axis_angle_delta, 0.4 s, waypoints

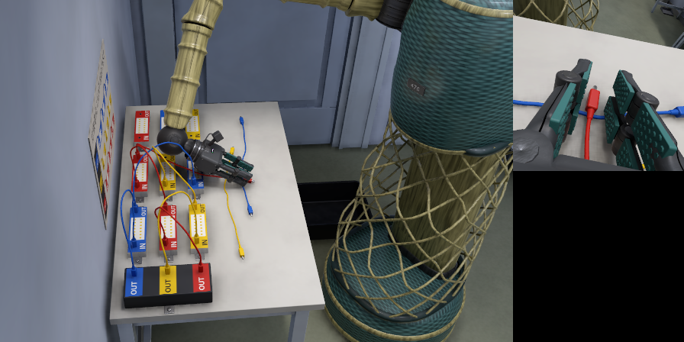R 622 -208 34, -67 58 -46, 65 76 0, 26. Camera 1385 810 1219, -46 -58 -68, -81 59 4

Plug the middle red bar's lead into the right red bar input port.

position: -0.1 -0.1 0.0; gripper: 0.0
